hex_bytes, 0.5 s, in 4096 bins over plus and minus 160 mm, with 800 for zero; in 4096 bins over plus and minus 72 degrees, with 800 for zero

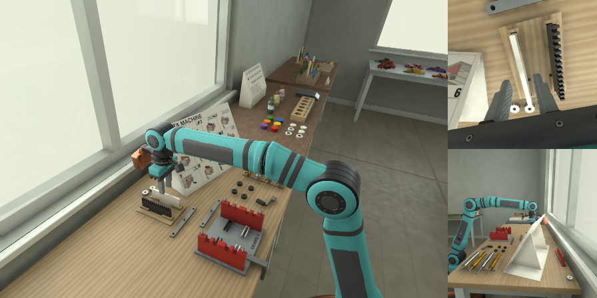R -185 651 755, 0 100 0, -42 0 -91, 32. Base. Camera 740, 3 53 85, 100 -6 0

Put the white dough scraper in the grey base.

7F580E9D3814803806D6C800800800
